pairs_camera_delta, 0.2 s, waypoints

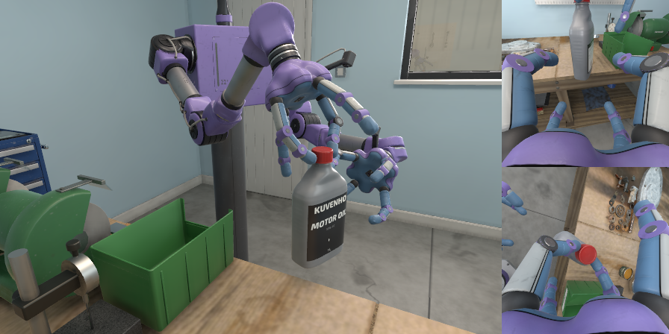R 129 -28 586, 33 93 -16, -83 20 -53, 33, tips 0 -26 178, 116 0 177, -1 27 179, -116 0 177. L 242 62 761, -63 41 -67, -64 -76 14, 135, tips 0 78 179, 77 0 179, 0 -77 179, -77 0 179. Camera 421, -3 -95 -31

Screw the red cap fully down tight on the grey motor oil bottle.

R: position x=+14 y=-9 z=+21 rotation rx=+0.3 ry=-5.9 rz=-2.0 grip=-15 thumb thumb_x=+0 thumb_y=+14 thumb_z=-7 index index_x=+0 index_y=+0 index_z=+0 middle middle_x=+2 middle_y=-21 middle_z=-12 ring ring_x=-1 ring_y=+0 ring_z=-1 | L: position x=+0 y=+0 z=+0 grip=+1 thumb thumb_x=+0 thumb_y=+0 thumb_z=+0 index index_x=+0 index_y=+0 index_z=+0 middle middle_x=+0 middle_y=+0 middle_z=+0 ring ring_x=+0 ring_y=+0 ring_z=+0
